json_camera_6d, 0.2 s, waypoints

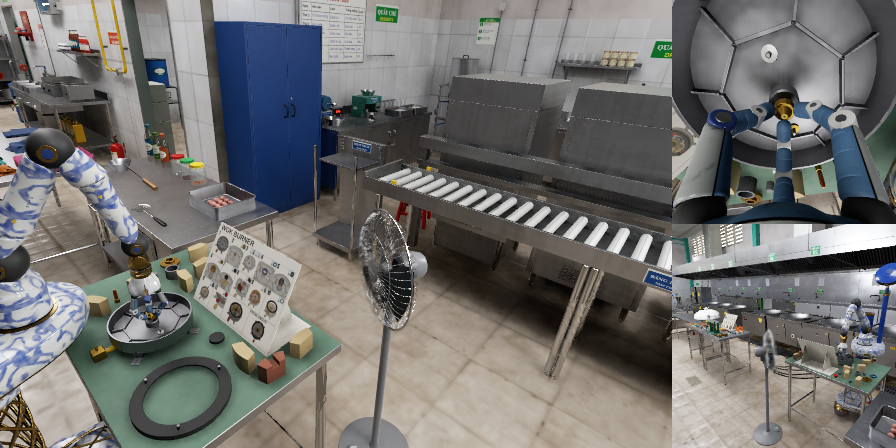R -595 284 1224, -5 89 45, -100 -4 -3, 17, tips 0 -20 146, 18 10 146, -8 4 141. Base. Camera 880, 3 -90 -44
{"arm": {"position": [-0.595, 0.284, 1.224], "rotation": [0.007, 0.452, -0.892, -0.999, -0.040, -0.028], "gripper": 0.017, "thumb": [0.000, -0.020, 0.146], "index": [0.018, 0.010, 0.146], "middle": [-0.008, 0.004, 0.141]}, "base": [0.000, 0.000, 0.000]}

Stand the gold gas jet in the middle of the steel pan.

{"arm": {"position": [-0.596, 0.285, 1.224], "rotation": [0.007, 0.452, -0.892, -0.999, -0.040, -0.028], "gripper": 0.002, "thumb": [0.000, -0.016, 0.144], "index": [0.013, 0.005, 0.143], "middle": [-0.007, 0.004, 0.140]}, "base": [0.000, 0.000, 0.000]}
